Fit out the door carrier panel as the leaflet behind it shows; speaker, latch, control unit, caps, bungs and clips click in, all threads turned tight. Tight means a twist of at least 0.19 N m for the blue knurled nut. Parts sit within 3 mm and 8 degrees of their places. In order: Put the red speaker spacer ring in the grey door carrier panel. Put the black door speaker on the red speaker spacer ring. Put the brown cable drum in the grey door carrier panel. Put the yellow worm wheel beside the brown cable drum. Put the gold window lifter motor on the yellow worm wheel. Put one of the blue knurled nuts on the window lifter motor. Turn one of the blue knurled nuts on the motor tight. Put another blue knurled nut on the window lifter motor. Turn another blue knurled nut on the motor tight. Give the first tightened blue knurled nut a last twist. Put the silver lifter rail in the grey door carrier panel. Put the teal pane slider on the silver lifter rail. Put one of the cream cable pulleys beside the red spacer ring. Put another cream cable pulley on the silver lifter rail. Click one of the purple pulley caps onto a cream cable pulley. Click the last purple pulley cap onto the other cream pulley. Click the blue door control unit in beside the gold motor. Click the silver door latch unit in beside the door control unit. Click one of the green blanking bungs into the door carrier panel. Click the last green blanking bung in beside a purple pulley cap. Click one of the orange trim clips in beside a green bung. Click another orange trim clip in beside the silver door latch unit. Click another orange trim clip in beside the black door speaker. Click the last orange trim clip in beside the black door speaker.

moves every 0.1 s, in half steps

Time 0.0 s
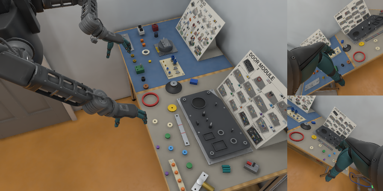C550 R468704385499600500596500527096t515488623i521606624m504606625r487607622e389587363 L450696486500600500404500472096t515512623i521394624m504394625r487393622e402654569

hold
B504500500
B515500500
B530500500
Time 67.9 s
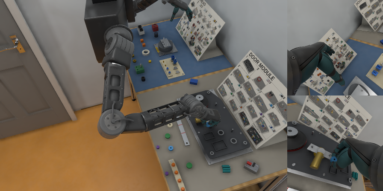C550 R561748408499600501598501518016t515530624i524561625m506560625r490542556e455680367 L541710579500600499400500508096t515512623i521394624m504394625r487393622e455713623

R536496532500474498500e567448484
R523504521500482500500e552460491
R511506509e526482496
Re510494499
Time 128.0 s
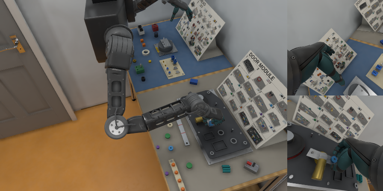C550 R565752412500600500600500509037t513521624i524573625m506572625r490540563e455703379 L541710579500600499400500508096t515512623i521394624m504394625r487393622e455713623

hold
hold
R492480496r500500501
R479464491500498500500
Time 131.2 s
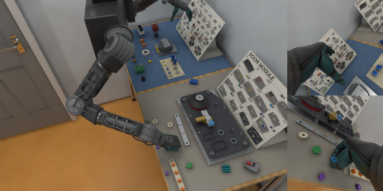C550 R513769387500600501599500511019t515528624i524562625m507561626r490540566e408709416 L541710579500600499400500508096t515512623i521394624m504394625r487393622e455713623

R504476504t500504499i500499500m500498499
R513452511500498500500t501511497i499497498m499495497r500501498
R532434528500496500500t501517496i499495498m499492497r500500497
R551430545500494500500t501512497i499495498m499494498
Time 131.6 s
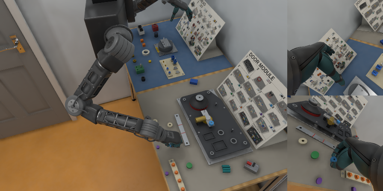C550 R515761390500600501599500512017t516529624i524562625m506560625r490541564e408708414 L541710579500600499400500508096t515512623i521394624m504394625r487393622e455713623

R566436560500494500500i499494498r500500497
R572446568500492500500t500511497m500494498r500500497
R576456570500492500500i499493498
R578464572500492500500t500513496r500500497
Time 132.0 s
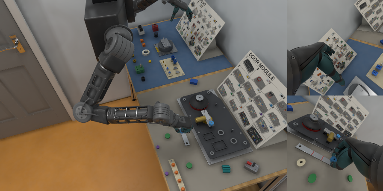C550 R529750403500600500599500517016t515530624i524561625m506560625r490540561e418713407 L541710579500600499400500508096t515512623i521394624m504394625r487393622e455713623

R580468573502492500500m500493497e585536473
R580472573502492500500r500501497e593534477
R580476573500492500500t501513496i499493498e597530480
R580482573500490498500t501514496r500501498
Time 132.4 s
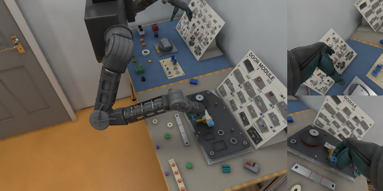C550 R546744417499600501597501523016t515530624i524561625m506560625r490541558e437719402 L541710579500600499400500508096t515512623i521394624m504394625r487393622e455713623

R576494572500490498500i498492498r500501499
R566508562500492500500
R545522543t501516495i498492497m500492496r500501499
R525530525502498500500
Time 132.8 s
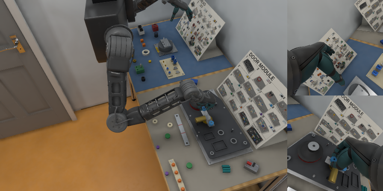C550 R559745430499600500596501528016t515530624i523561625m506560625r490542556e453723401 L541710579500600499400500508096t515512623i521394624m504394625r487393622e455713623

R509524510
R502510502
hold
hold
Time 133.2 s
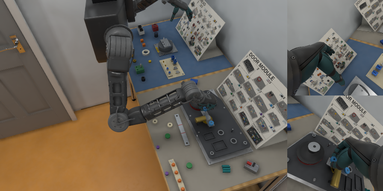C550 R560748431500600501596500528016t515530624i523561625m507560625r490543556e453724402 L541710579500600499400500508096t515512623i521394624m504394625r487393622e455713623

R500504500500500498500
R500506500502500498500
R500508500
R500508498
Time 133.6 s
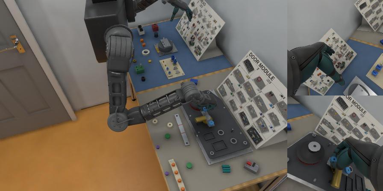C550 R560749431500600502596499528016t515530624i523561625m507560625r490543556e453724403 L541710579500600499400500508096t515512623i521394624m504394625r487393622e455713623

R500512500
R500516500
R500512500
hold
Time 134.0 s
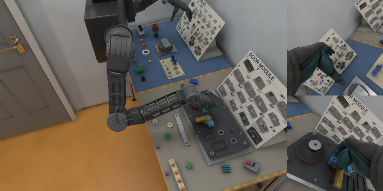C550 R560751431500600502596499528016t515530624i523561625m507560625r490543556e452724403 L541710579500600499400500508096t515512623i521394624m504394625r487393622e455713623

hold
R498500500
R496500500500504500500
R496500500500522500500
R496502502500544500500
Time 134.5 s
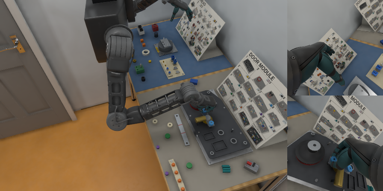C550 R560751431501600502598499519016t515530624i523561625m507560625r490543556e451725405 L541710579500600499400500508096t515512623i521394624m504394625r487393622e455713623

R498502502500570500500
R498502502500590500500
R498502502498602500500e517536593
R498500504498604500500e537522556
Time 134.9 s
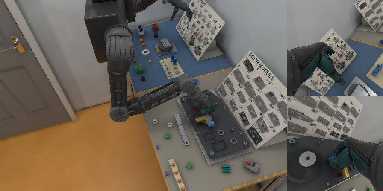C550 R560751431502600501591499458016t514530624i523561625m507561625r490543556e451732422 L541710579500600499400500508096t515512623i521394624m504394625r487393622e455713623

R500500502500604500500e556514533
R500500502500602500500e574510524
R500500502500604500500e580508537
R502500502498602500500t503515496
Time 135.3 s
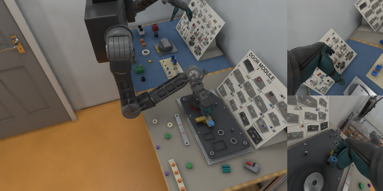C550 R560751431502600500541499409016t514530624i523561625m507561625r490543556e464734428 L541710579500600499400500508096t515512623i521394624m504394625r487393622e455713623

R502500502500596500500
R502500502500588500500e562498631
R502500502500578502500t502508498i500496499m499496499e553488655
R500500504500562502500t500501499i500501500m500501500e546478636
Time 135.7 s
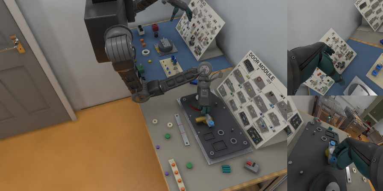C550 R560751431501600500484500401017t514530624i524562625m506561625r490543556e476734452 L541710579500600499400500508096t515512623i521394624m504394625r487393622e455713623

R500500504498536502500t500498500i500503500m500502500
R500502502t500496500i499504500m501503500
Rt500496500i500504500m500503499
hold
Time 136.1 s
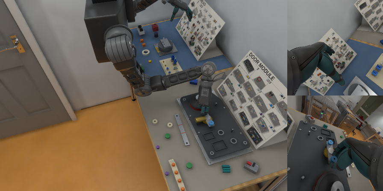C550 R560751431501600499474499404025t514526624i523566625m507565625r490543556e480732461 L541710579500600499400500508096t515512623i521394624m504394625r487393622e455713623

Rt500499500
R500500498500496500500t501500500i500501500m500503500r500498504
R500500498500488500500i500501500r500499505
R500500498500482500500i500501500r500500507e487508479
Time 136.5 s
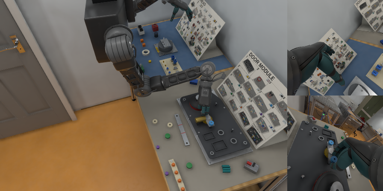C550 R560751431501600499479499402027t514525624i523568625m507568625r490541560e479732460 L541710579500600499400500508096t515512623i521394624m504394625r487393622e455713623

R500498500500480500500i500501500r500499506e486508469
R500498498500486500500r500499505
R500500500500492500500
hold
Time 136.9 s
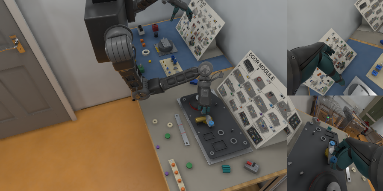C550 R560751431501600498487498401028t515525624i523568625m507568625r490540565e477733456 L541710579500600499400500508096t515512623i521394624m504394625r487393622e455713623

Rt500499501m500501501
Rm499501501
R502500498500488500500e492506470
R500498498502466500500e477510441
